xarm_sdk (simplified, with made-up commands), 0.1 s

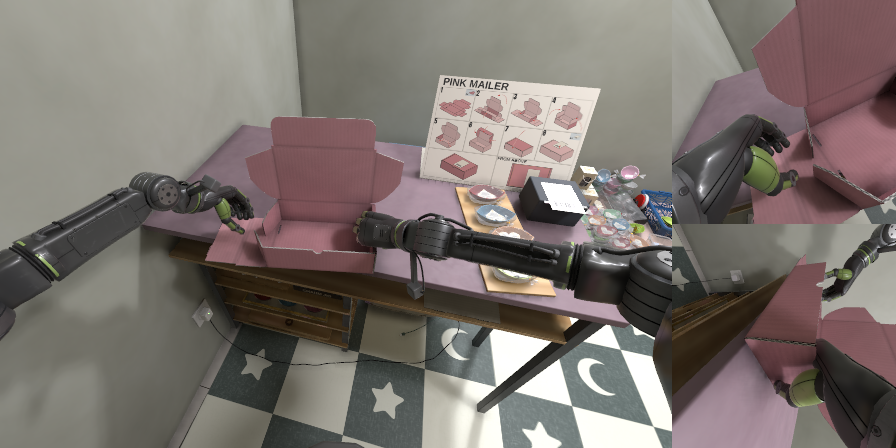R 584 -66 827, 72 -8 -69, 12 99 0, 7, tips 17 42 123, 21 63 124, 4 64 124, -13 65 121, -28 66 109. L 587 256 856, -1 -39 -92, -100 9 -3, 35, tips 14 -21 124, 21 -71 125, 4 -71 126, -13 -72 122, -27 -75 109. Base. Head 3 46. Camera 77 6 1368, 71 3 -71, 5 -100 0
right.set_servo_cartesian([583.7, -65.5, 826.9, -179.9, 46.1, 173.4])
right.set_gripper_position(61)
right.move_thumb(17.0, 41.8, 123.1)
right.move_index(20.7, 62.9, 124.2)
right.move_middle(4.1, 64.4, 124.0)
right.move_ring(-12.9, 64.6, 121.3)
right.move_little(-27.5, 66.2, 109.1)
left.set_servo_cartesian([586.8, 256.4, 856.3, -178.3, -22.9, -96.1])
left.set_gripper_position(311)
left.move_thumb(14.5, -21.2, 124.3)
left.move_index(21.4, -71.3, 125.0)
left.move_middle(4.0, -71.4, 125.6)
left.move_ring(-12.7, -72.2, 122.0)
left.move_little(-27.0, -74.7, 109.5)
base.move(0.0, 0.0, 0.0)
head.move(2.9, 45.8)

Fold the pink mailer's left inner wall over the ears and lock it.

right.set_servo_cartesian([582.7, -68.5, 818.2, -179.3, 47.0, 173.7])
right.set_gripper_position(0)
right.move_thumb(19.0, 49.8, 120.1)
right.move_index(20.4, 61.6, 123.5)
right.move_middle(4.1, 64.2, 123.9)
right.move_ring(-12.5, 63.4, 121.4)
right.move_little(-27.6, 66.2, 109.1)
left.set_servo_cartesian([586.1, 247.8, 837.2, -180.2, -24.3, -92.8])
left.set_gripper_position(316)
left.move_thumb(14.2, -20.8, 124.2)
left.move_index(22.2, -71.4, 125.7)
left.move_ring(-12.7, -72.4, 122.0)
left.move_little(-27.1, -74.9, 109.5)
base.move(0.1, 0.0, 0.0)
